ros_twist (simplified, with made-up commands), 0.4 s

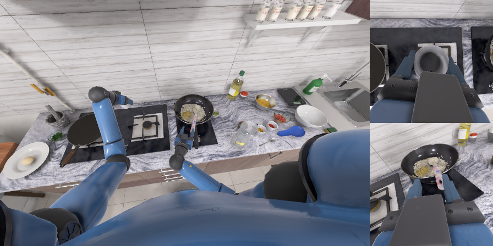R 470 -96 198, 87 -40 -28, -42 -91 0, 50. L 692 259 274, 57 -14 -81, -24 -97 0, 69. Base. Head -10 56. Camera 100 -12 837, 55 -10 -83, -17 -98 0

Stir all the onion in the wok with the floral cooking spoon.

right_twist: {linear: {x: 0.000, y: 0.000, z: 0.000}, angular: {x: 0.00, y: 0.00, z: 0.00}}
right_gripper: {position: 0.050}
left_twist: {linear: {x: 0.000, y: 0.000, z: 0.000}, angular: {x: 0.00, y: 0.00, z: 0.00}}
left_gripper: {position: 0.059}
cmd_vel: {linear: {x: 0.000, y: 0.000}, angular: {z: 0.000}}
head: {pan: 0.00, tilt: 0.00}
